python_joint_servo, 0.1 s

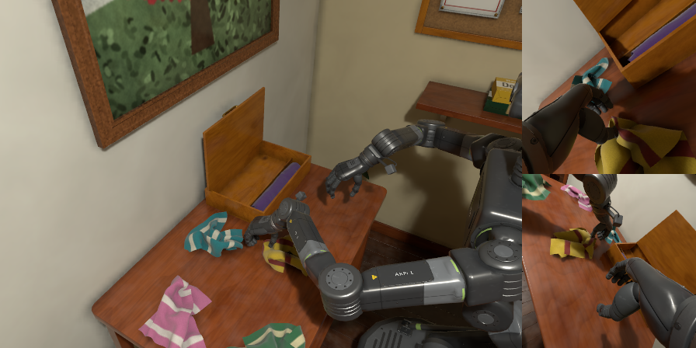R joints 67 45 -62 124 53 -73 37, 450 -89 133, 7 5 -100, 81 57 9, 54, tips 15 13 124, 21 81 125, 4 82 125, -12 82 122, -28 84 109. L joints 78 30 -85 79 46 -61 59, 629 141 28, 0 0 -100, -100 0 0, 37, tips 15 -21 125, 21 -73 125, 4 -72 125, -12 -73 121, -28 -75 109. Torso joints 262. Camera 237 894 982, 37 -69 -62, -88 -47 0
right.servo_j([1.164, 0.782, -1.087, 2.160, 0.922, -1.273, 0.653])
right.gripper.move(0.054)
right.move_thumb(0.015, 0.013, 0.124)
right.move_index(0.021, 0.081, 0.125)
right.move_middle(0.004, 0.082, 0.125)
right.move_ring(-0.012, 0.082, 0.122)
right.move_little(-0.028, 0.084, 0.109)
left.servo_j([1.356, 0.527, -1.488, 1.382, 0.799, -1.071, 1.024])
left.gripper.move(0.037)
left.move_thumb(0.015, -0.021, 0.125)
left.move_index(0.021, -0.073, 0.125)
left.move_middle(0.004, -0.072, 0.125)
left.move_ring(-0.012, -0.073, 0.121)
left.move_little(-0.028, -0.075, 0.109)
torso.move(0.262)

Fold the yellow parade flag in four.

right.servo_j([1.164, 0.758, -1.094, 2.161, 0.896, -1.295, 0.687])
right.gripper.move(0.050)
right.move_thumb(0.015, 0.018, 0.124)
right.move_index(0.021, 0.078, 0.125)
right.move_middle(0.004, 0.079, 0.125)
right.move_ring(-0.012, 0.079, 0.122)
right.move_little(-0.028, 0.081, 0.109)
left.servo_j([1.366, 0.538, -1.481, 1.396, 0.809, -1.084, 1.017])
left.move_thumb(0.015, -0.020, 0.125)
left.move_index(0.021, -0.073, 0.126)
left.move_middle(0.004, -0.073, 0.125)
left.move_ring(-0.013, -0.074, 0.122)
left.move_little(-0.027, -0.075, 0.109)
